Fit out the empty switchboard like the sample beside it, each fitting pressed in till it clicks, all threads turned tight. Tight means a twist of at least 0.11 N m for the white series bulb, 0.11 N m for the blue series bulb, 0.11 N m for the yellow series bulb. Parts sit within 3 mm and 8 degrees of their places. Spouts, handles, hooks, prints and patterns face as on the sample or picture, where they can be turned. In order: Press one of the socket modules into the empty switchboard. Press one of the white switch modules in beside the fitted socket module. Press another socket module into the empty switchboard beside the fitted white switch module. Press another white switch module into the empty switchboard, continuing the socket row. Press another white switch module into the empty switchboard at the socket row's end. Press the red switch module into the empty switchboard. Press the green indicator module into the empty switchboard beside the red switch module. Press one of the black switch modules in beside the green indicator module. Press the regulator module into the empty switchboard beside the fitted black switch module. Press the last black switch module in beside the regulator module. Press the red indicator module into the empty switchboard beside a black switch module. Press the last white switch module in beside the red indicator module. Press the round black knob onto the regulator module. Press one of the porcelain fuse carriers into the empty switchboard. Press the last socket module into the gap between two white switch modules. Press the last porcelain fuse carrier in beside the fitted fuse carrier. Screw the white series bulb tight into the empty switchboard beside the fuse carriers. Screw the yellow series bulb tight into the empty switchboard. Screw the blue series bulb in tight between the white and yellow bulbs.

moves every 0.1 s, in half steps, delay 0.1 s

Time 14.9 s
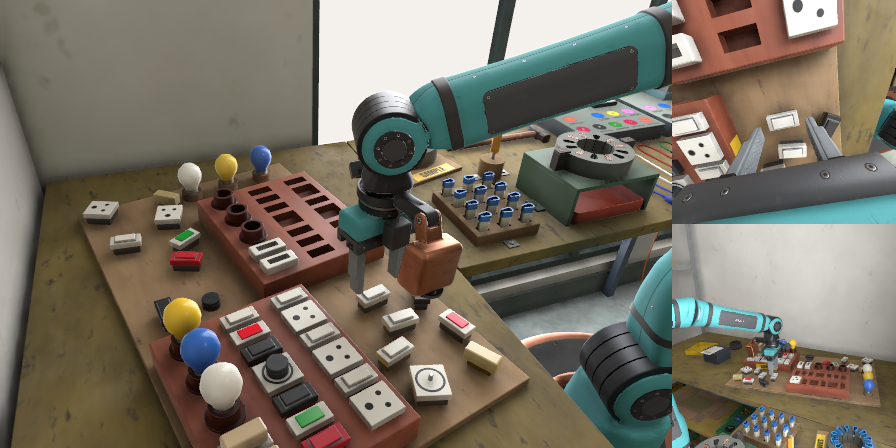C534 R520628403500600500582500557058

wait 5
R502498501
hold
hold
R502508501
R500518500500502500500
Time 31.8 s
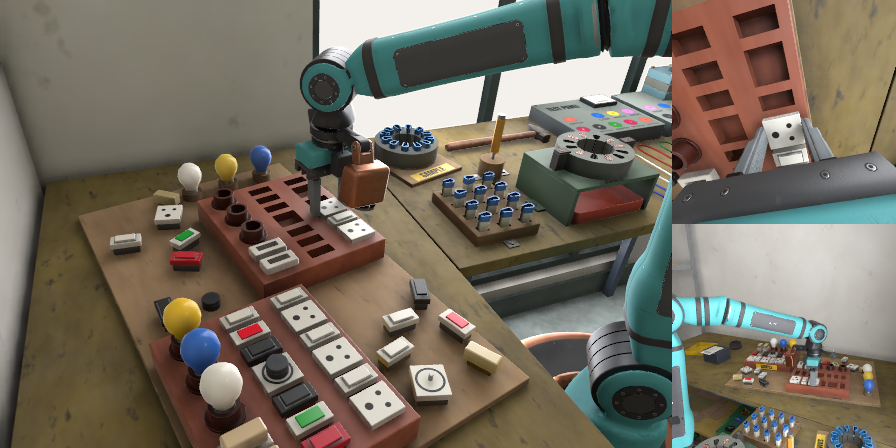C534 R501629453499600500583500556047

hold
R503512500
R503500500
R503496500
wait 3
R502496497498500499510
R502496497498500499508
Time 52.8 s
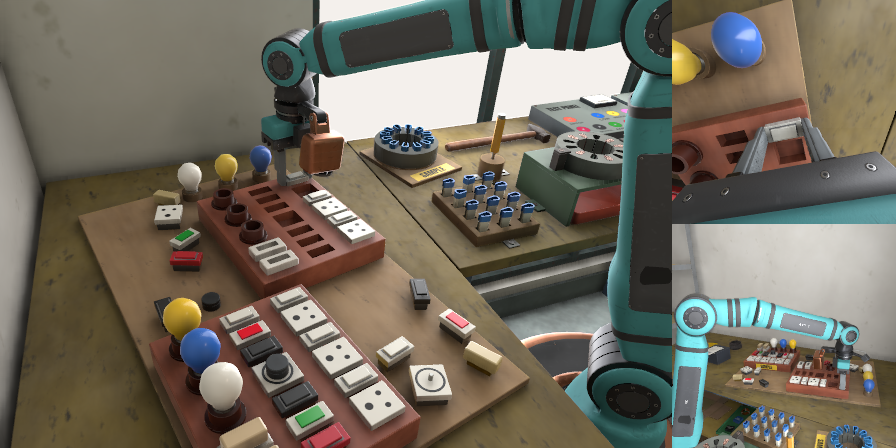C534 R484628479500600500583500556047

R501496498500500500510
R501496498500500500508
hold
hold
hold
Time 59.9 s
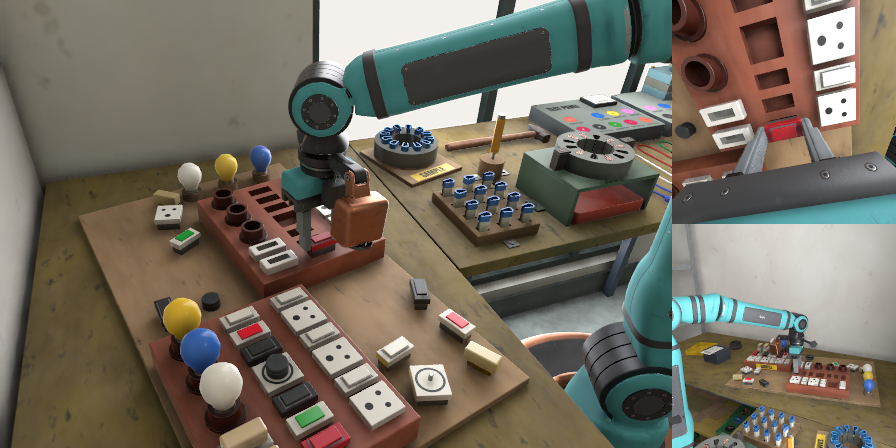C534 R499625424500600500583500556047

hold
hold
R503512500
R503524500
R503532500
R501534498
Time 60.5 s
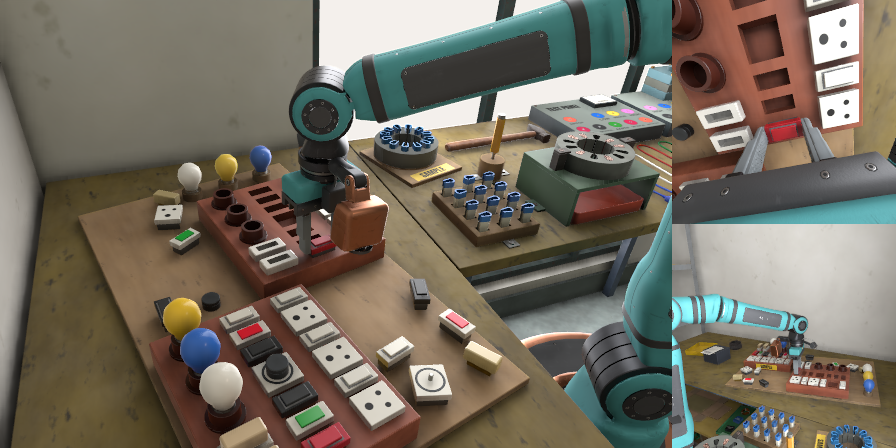C534 R499627424499600500583500556047

R503532500
R503534500
hold
hold
R503512500
R503498500
R503496500
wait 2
R503496500498500499510
R503496500498500499508
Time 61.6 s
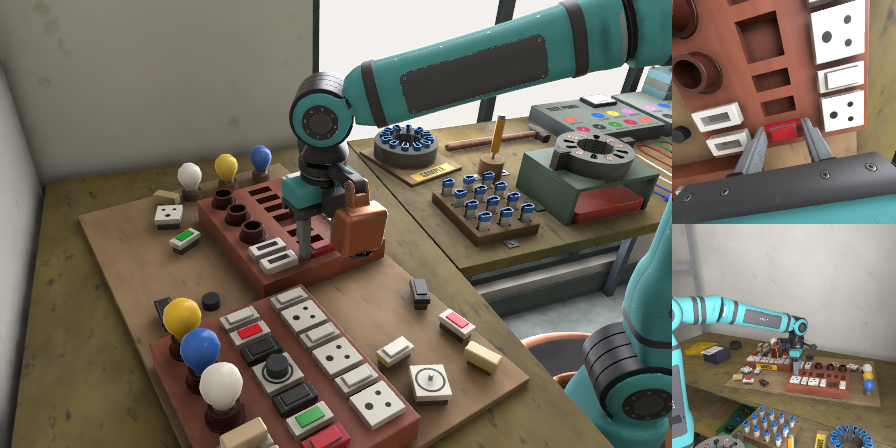C534 R499629424499600500583500556047

hold
hold
hold
hold
R501480498
R497462500
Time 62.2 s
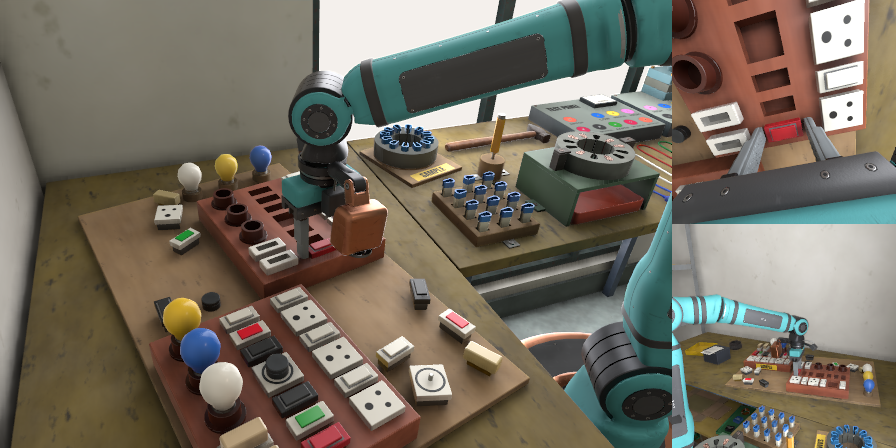C534 R499628424500600500583500556055

R473450505500496500500
R445450512500488500500
R408464520500480500500
R383478525500474500503
R368490529502472501500
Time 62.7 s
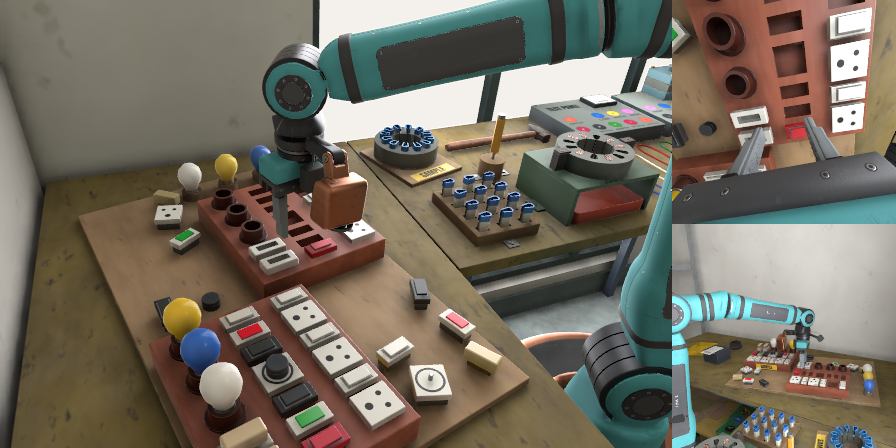C534 R488619426500600500579500562055

R363496529502472501500
R363496529502472501500
R365498529500472500500
R367506527500470500500
R373518525500472503500
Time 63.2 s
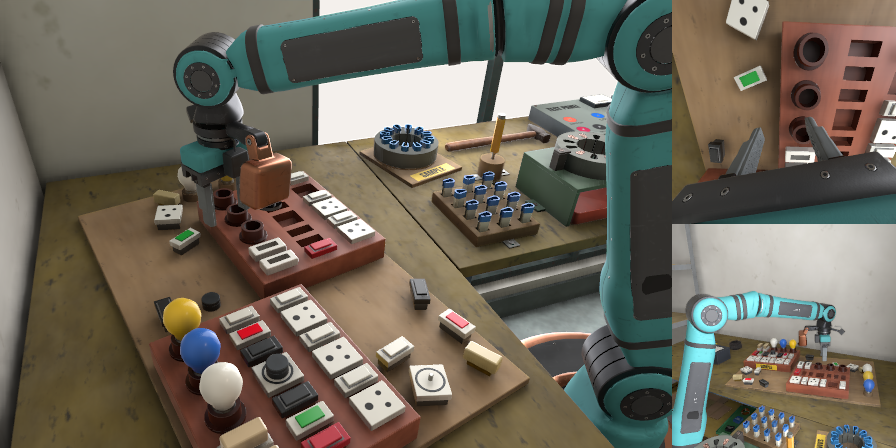C534 R458619432501600500564500577058

R403532520500478503500
R439542513
R473540505502494501500
R492530501
R498518499
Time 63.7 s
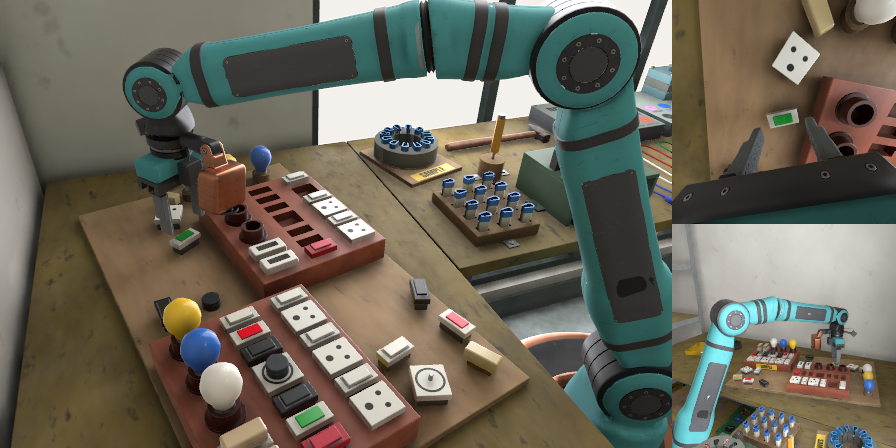C534 R442627436500600500554500584058

R501508498
hold
hold
R503498500
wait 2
R501506498
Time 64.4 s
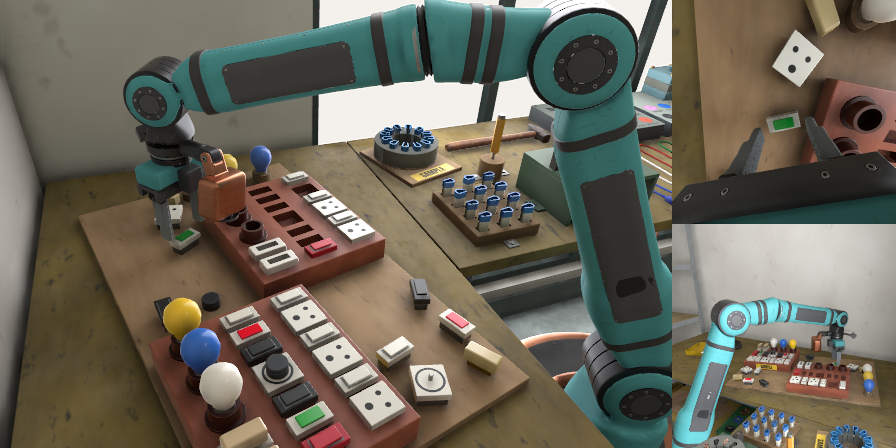C534 R441629436500600500553500585058

R501514498
R501524498500502500500
R501526498
R501522498
R501512498
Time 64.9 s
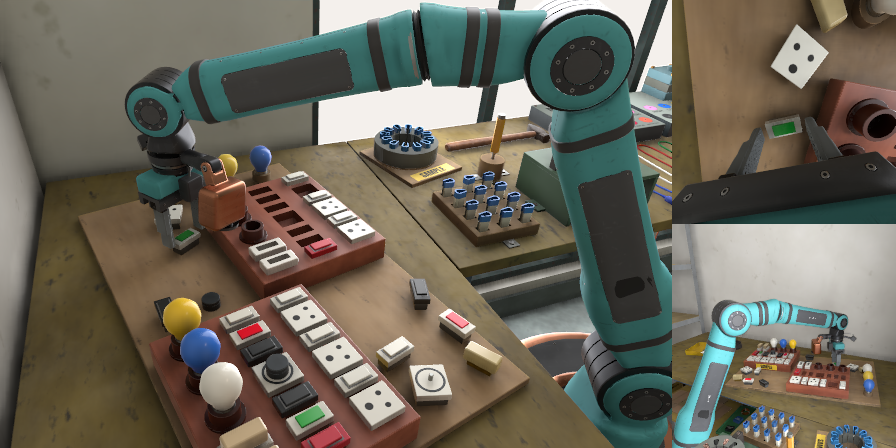C534 R441633436500600500554500584058

R503504500
R503500500
R503498500500500500478
hold
hold
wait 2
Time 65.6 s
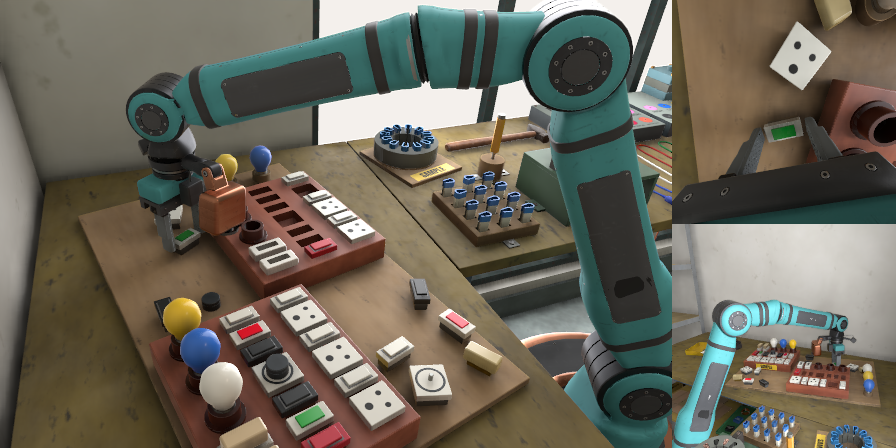C534 R441635436500600500554500584058

hold
hold
hold
R501478498
R503456500
R504424498
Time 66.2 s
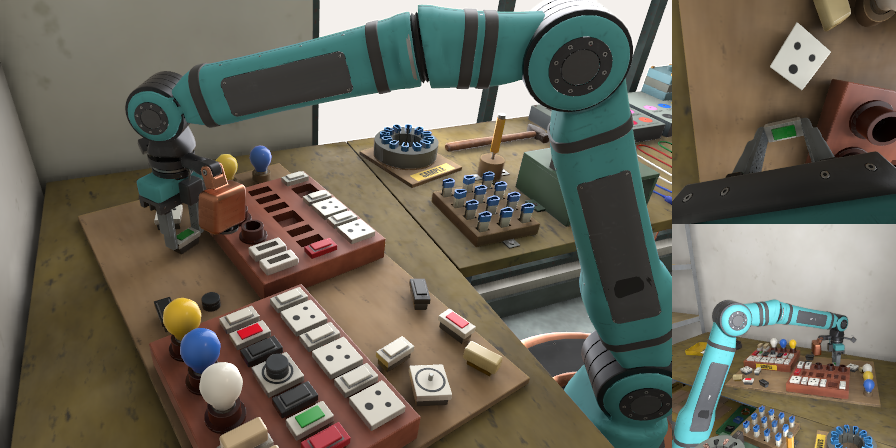C534 R441632436500600500554500584047

R514406498500502500500
R549410493500510500500
R589428491500520500500
R622456487500526500500
R639476485500530500500
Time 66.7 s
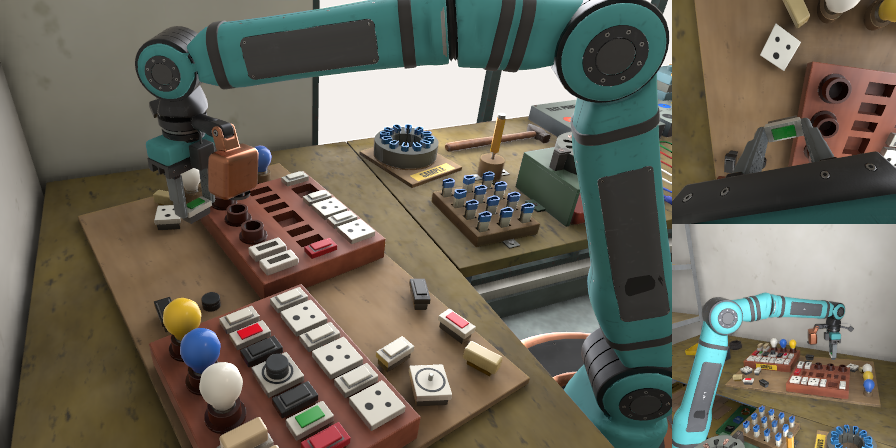C534 R450617435500600500560500580047

R643492483500530500500
R645496484500532500500
R645500484500532500500
R638504486500530500500
R612520486498524499500
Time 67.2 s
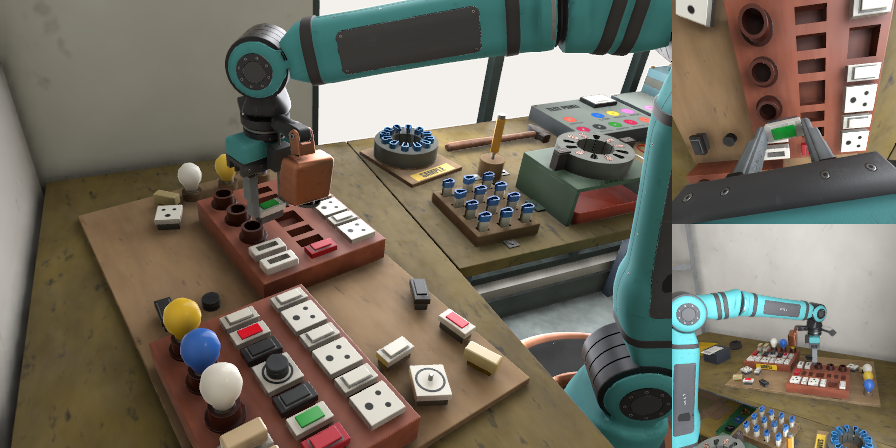C534 R481616432499600500577500564047

R581536490498518499500
R545540495
R521530499
R507516501
R503508500
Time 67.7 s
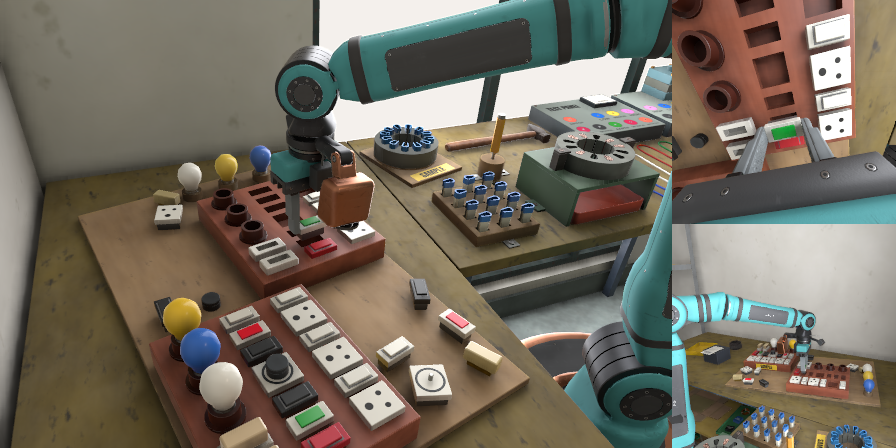C534 R494622430500600500583500556047

hold
hold
hold
R501502498
R501506498500502500500
R501510498
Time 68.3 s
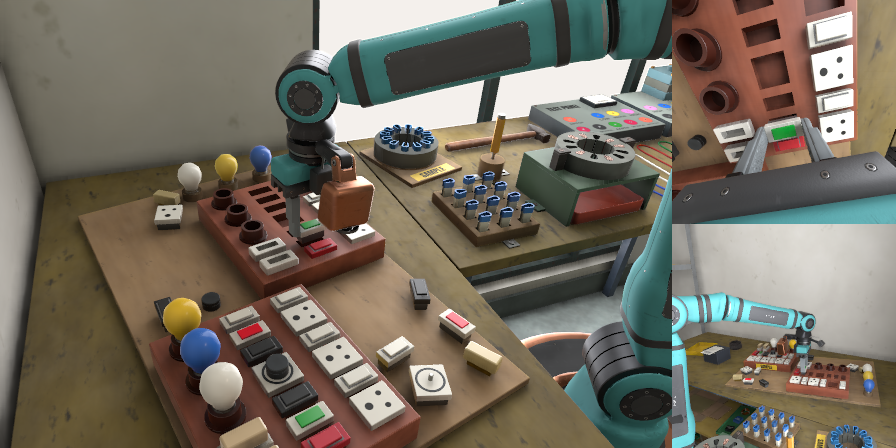C534 R494624430500600500583500556047

R503510500
hold
hold
hold
R501512498
R503524500
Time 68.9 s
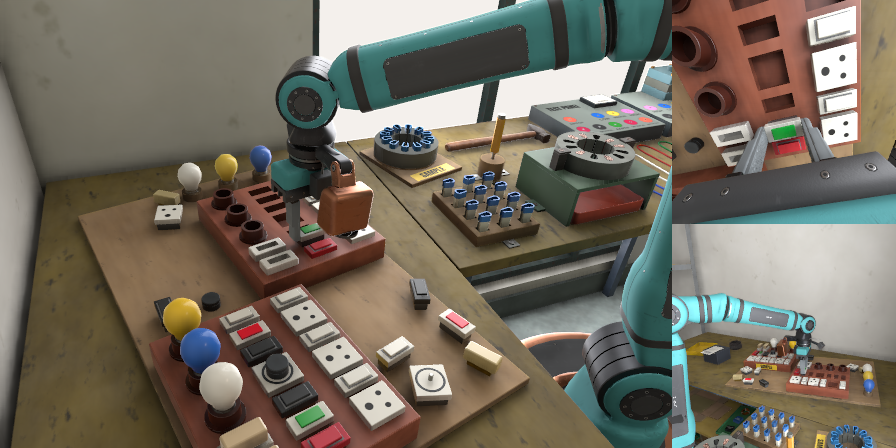C534 R494625430500600500583500555047

R503532500
R503532500
R503532500
R501530498
hold
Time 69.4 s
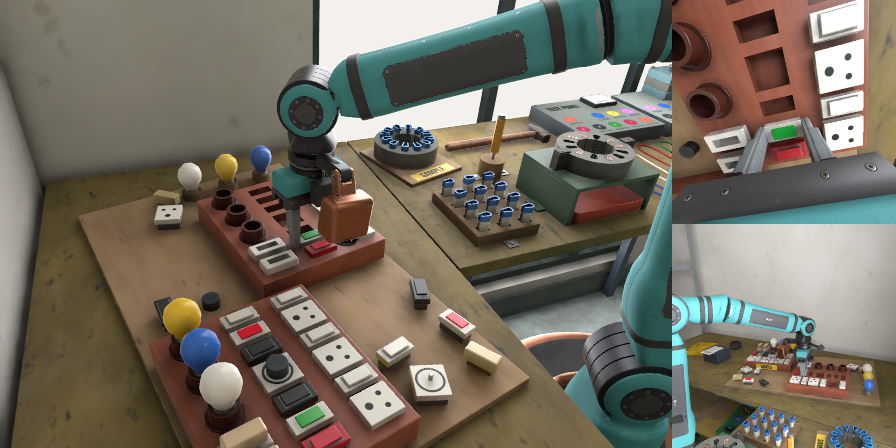C534 R494629430500600500583501555047

hold
R503512500
R503498500
R503496500
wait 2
R503496500500500500510
R501496498500500500508
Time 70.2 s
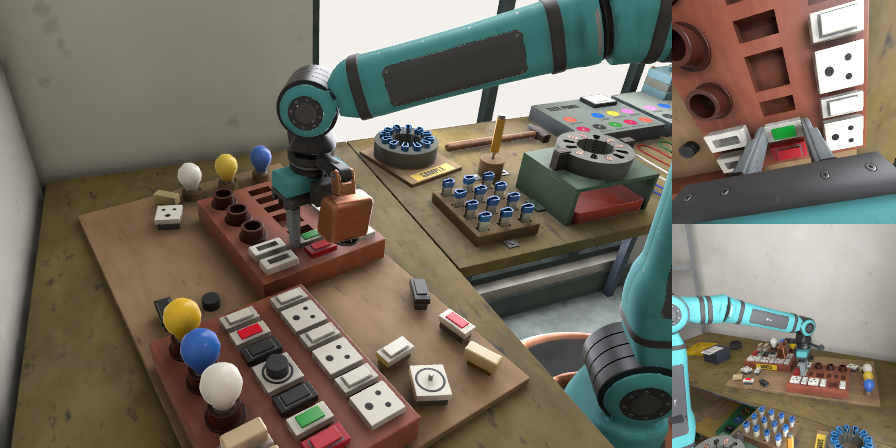C534 R494629430500600500583500555051

hold
hold
hold
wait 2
R503480500
R506464499500504500500
